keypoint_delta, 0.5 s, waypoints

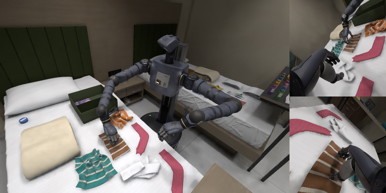R -166 809 639, 2 100 -2, 64 -3 -76, 66, tips 15 5 125, 21 83 126, 4 88 126, -12 88 122, -27 85 109. L 167 635 532, -17 99 -1, 98 17 4, 38, tips 15 -20 124, 21 -73 125, 4 -73 125, -13 -74 122, -27 -76 109. Base. Camera 1437, 4 56 83, 100 -7 0

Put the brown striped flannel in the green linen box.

R499507499511500488491501512t500512499i500495499m500491500r500493500l500498500 L500500499500500501500500501t500500500i500500500m500500500r500500500l500500500 B500500500
